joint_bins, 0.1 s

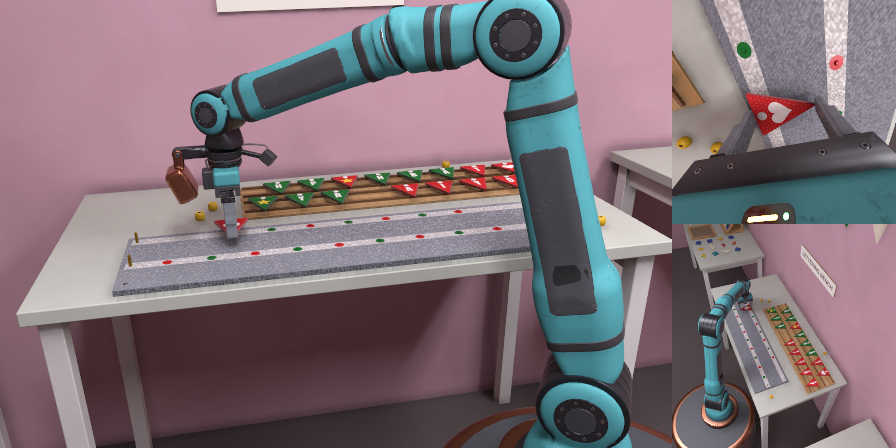R joints -42 10 100 0 70 -35, 569 451 48, 0 0 -100, -97 22 0, 82. Camera -554 694 499, 86 -36 -38, -39 -92 -3

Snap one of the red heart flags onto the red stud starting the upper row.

128 128 129 128 127 128 167
